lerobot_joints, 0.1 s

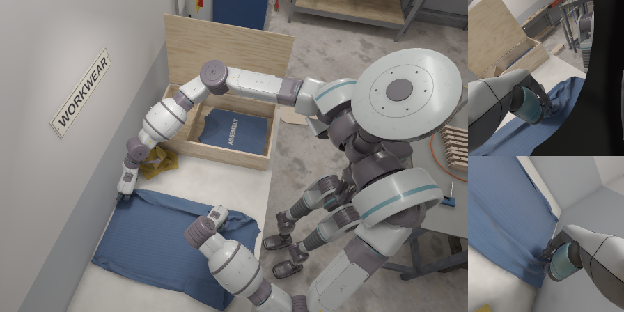R joints 94 42 -114 67 -61 22 117, 870 -303 902, 33 -17 -93, 46 89 0, 0, tips 23 54 150, 33 71 154, 7 67 152. L joints 52 26 -51 104 87 -95 -64, 502 -12 966, -2 1 -100, 61 79 0, 0, tips 21 -53 151, 32 -68 154, 7 -65 152. Torso joints 558. Base. Camera 633 379 2146, -21 -51 -84, -96 29 6
{"right_j1.pos": 93.5, "right_j2.pos": 41.8, "right_j3.pos": -114.2, "right_j4.pos": 66.9, "right_j5.pos": -60.7, "right_j6.pos": 22.5, "right_j7.pos": 117.3, "right_grip.pos": 0, "right_thumb_x.pos": 22.9, "right_thumb_y.pos": 53.7, "right_thumb_z.pos": 149.8, "right_index_x.pos": 32.7, "right_index_y.pos": 70.7, "right_index_z.pos": 153.9, "right_middle_x.pos": 6.6, "right_middle_y.pos": 67.4, "right_middle_z.pos": 151.9, "left_j1.pos": 52.5, "left_j2.pos": 26.5, "left_j3.pos": -50.9, "left_j4.pos": 103.7, "left_j5.pos": 86.8, "left_j6.pos": -95.5, "left_j7.pos": -63.8, "left_grip.pos": 0, "left_thumb_x.pos": 21.1, "left_thumb_y.pos": -53.1, "left_thumb_z.pos": 151.0, "left_index_x.pos": 31.8, "left_index_y.pos": -67.6, "left_index_z.pos": 153.7, "left_middle_x.pos": 6.6, "left_middle_y.pos": -65.4, "left_middle_z.pos": 152.4, "t1.pos": 557.7, "forward.pos": 0.0, "left.pos": 0.0, "turn_left.pos": 0.0}

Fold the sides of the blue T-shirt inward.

{"right_j1.pos": 93.3, "right_j2.pos": 41.4, "right_j3.pos": -114.2, "right_j4.pos": 66.6, "right_j5.pos": -60.7, "right_j6.pos": 22.3, "right_j7.pos": 117.3, "right_grip.pos": 0, "right_thumb_x.pos": 25.5, "right_thumb_y.pos": 77.2, "right_thumb_z.pos": 138.8, "right_index_x.pos": 29.4, "right_index_y.pos": 49.7, "right_index_z.pos": 144.8, "right_middle_x.pos": 6.8, "right_middle_y.pos": 61.6, "right_middle_z.pos": 148.9, "left_j1.pos": 52.0, "left_j2.pos": 27.5, "left_j3.pos": -51.0, "left_j4.pos": 102.6, "left_j5.pos": 86.5, "left_j6.pos": -95.4, "left_j7.pos": -66.9, "left_grip.pos": 0, "left_thumb_x.pos": 25.7, "left_thumb_y.pos": -80.4, "left_thumb_z.pos": 138.0, "left_index_x.pos": 29.1, "left_index_y.pos": -48.2, "left_index_z.pos": 144.9, "left_middle_x.pos": 6.5, "left_middle_y.pos": -59.0, "left_middle_z.pos": 149.1, "t1.pos": 557.7, "forward.pos": 0.0, "left.pos": -0.2, "turn_left.pos": 0.0}
